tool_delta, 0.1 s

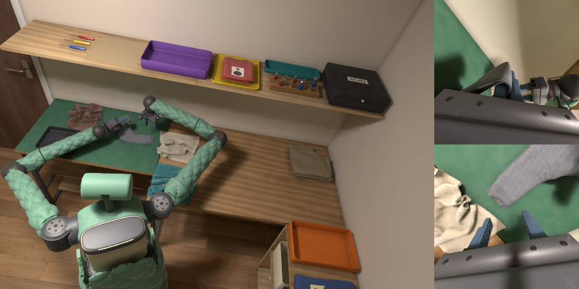R -258 1429 1436, 0 100 0, -90 0 44, 60. L -434 1409 1456, 66 6 75, 39 -88 -27, 4. Base. Camera 1547, 11 73 68, 99 -15 0

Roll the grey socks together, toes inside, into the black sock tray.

R500500500 L500502503501501518499 B500500500
